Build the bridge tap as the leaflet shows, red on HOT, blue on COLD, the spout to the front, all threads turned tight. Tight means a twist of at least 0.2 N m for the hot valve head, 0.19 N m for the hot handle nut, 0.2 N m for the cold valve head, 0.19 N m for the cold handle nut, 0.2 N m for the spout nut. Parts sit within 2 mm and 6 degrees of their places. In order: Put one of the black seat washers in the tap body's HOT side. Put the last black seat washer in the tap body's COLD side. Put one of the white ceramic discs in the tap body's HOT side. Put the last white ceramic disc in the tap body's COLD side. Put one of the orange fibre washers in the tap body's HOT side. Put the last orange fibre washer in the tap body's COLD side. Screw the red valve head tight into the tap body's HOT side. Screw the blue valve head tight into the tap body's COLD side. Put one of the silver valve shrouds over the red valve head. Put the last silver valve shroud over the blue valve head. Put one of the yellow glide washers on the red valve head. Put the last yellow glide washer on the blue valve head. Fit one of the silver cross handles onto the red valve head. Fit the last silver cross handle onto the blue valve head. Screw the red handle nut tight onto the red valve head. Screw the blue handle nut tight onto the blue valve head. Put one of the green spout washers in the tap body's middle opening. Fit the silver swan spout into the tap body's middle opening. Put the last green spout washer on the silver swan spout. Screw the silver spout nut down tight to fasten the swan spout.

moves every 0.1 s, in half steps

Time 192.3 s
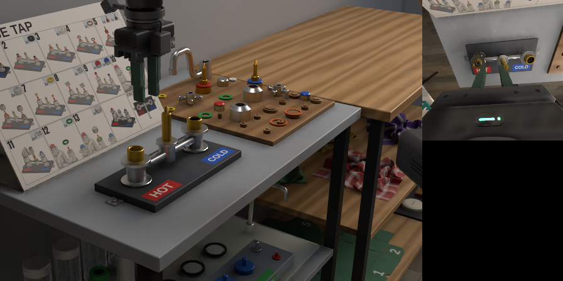C524 R470598525500600500556500583030e555503520

R533512599
R535520598
R535520600
R533518601
R533518601
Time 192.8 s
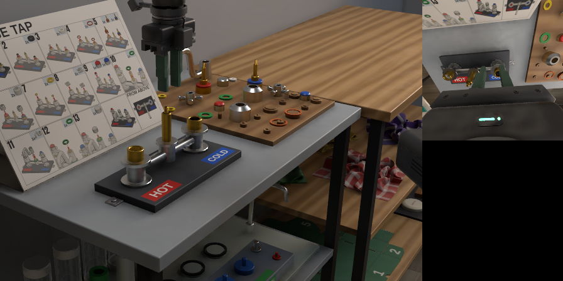C524 R479603552500600500556501583030e558499533

R535520598
R535518598502500499503
R535518598
R533520599
R533520599
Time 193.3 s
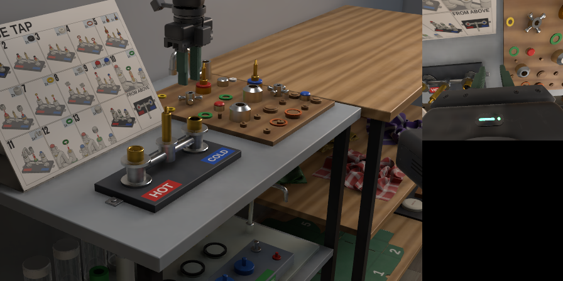C524 R487608576500600500556500583033e559499547

R535518598
R535518598
R533518599
R533518599
R535518598
